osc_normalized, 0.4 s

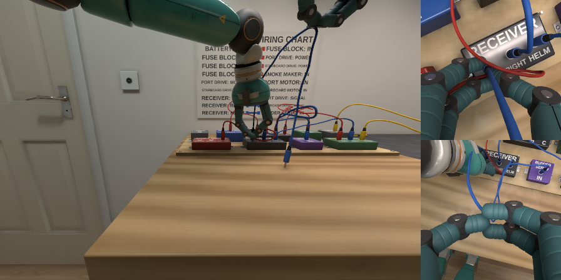R 460 -176 254, 40 14 -91, 27 -96 -3, 0, tips 0 -10 129, 12 -1 130, -12 -2 129. L 583 -122 56, 32 -23 -92, -48 -88 6, 0, tips 0 5 143, 12 -13 147, -12 1 143. Base. Head 0 13. Camera 190 0 123, 98 0 -22, 0 -100 0

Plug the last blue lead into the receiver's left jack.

[0.000, 0.000, 0.000, 0.000, 0.000, 0.000, 0.99, 0.000, 0.000, 0.000, 0.000, 0.000, 0.000, 0.000, 0.000, 0.000, 0.019, -0.005, 0.000, 0.000, 0.000, 0.000, 1.00, 0.000, 0.000, 0.000, 0.000, 0.000, 0.000, 0.000, 0.000, 0.000, 0.000, 0.000, 0.000, 0.000, 0.000]
